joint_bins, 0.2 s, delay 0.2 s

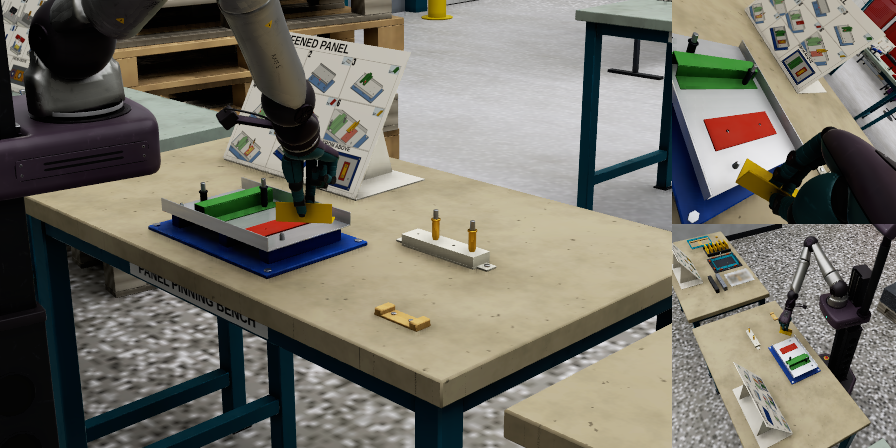R joints 74 63 50 128 -49 3 -43, 392 -32 109, 4 5 -100, 68 73 6, 0, tips 15 40 124, 24 52 125, 7 53 125, -10 42 56, -22 42 51. Torso joints 851. Camera -415 -1499 653, 48 81 -32, 86 -51 -2

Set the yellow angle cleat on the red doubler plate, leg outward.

124 143 140 119 127 152 110 0 128 128 128 128 128 128 128 128 128 128 128 128 128 128 128 128
